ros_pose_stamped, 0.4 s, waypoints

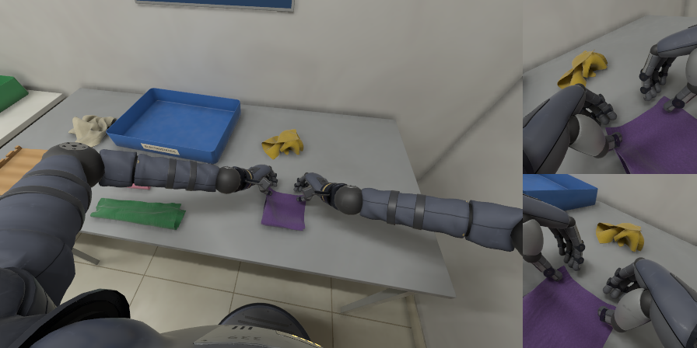R 532 -44 30, 3 39 -92, 97 21 12, 21, tips 15 29 124, 21 65 125, 4 65 125, -13 65 121, -28 67 110. L 539 50 30, 4 -39 -92, -97 21 -13, 21, tips 15 -29 124, 21 -65 125, 4 -65 125, -13 -66 122, -28 -68 109. Base. Head 10 52. Camera 124 13 642, 61 11 -79, 17 -98 0
right_pose: {position: {x: 0.5322, y: -0.0445, z: 0.0298}, orientation: {x: -0.607, y: -0.770, z: -0.166, w: 0.108}}
right_gripper: {position: 0.0206}
right_thumb: {thumb_x: 0.0147, thumb_y: 0.0291, thumb_z: 0.1240}
right_index: {index_x: 0.0209, index_y: 0.0649, index_z: 0.1254}
right_middle: {middle_x: 0.0037, middle_y: 0.0647, middle_z: 0.1253}
right_ring: {ring_x: -0.0127, ring_y: 0.0652, ring_z: 0.1215}
right_little: {little_x: -0.0276, little_y: 0.0669, little_z: 0.1096}
left_pose: {position: {x: 0.5387, y: 0.0505, z: 0.0298}, orientation: {x: 0.607, y: -0.770, z: 0.166, w: 0.108}}
left_gripper: {position: 0.0206}
left_thumb: {thumb_x: 0.0150, thumb_y: -0.0291, thumb_z: 0.1242}
left_index: {index_x: 0.0208, index_y: -0.0646, index_z: 0.1253}
left_middle: {middle_x: 0.0037, middle_y: -0.0648, middle_z: 0.1250}
left_ring: {ring_x: -0.0128, ring_y: -0.0655, ring_z: 0.1215}
left_little: {little_x: -0.0278, little_y: -0.0676, little_z: 0.1093}
base: {forward: 0.0000, left: 0.0000, turn_left: 0.000}
head: {pan: 0.175, tilt: 0.909}

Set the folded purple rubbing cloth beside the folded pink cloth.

right_pose: {position: {x: 0.5484, y: -0.0442, z: 0.0299}, orientation: {x: -0.603, y: -0.771, z: -0.182, w: 0.093}}
right_gripper: {position: 0.0204}
right_thumb: {thumb_x: 0.0147, thumb_y: 0.0296, thumb_z: 0.1242}
right_index: {index_x: 0.0209, index_y: 0.0642, index_z: 0.1249}
right_middle: {middle_x: 0.0038, middle_y: 0.0648, middle_z: 0.1253}
right_ring: {ring_x: -0.0126, ring_y: 0.0653, ring_z: 0.1214}
right_little: {little_x: -0.0276, little_y: 0.0678, little_z: 0.1096}
left_pose: {position: {x: 0.5553, y: 0.0491, z: 0.0295}, orientation: {x: 0.602, y: -0.771, z: 0.183, w: 0.096}}
left_gripper: {position: 0.0218}
left_index: {index_x: 0.0208, index_y: -0.0655, index_z: 0.1253}
left_middle: {middle_x: 0.0037, middle_y: -0.0649, middle_z: 0.1250}
left_ring: {ring_x: -0.0127, ring_y: -0.0649, ring_z: 0.1215}
left_little: {little_x: -0.0278, little_y: -0.0678, little_z: 0.1093}
head: {pan: 0.177, tilt: 0.909}
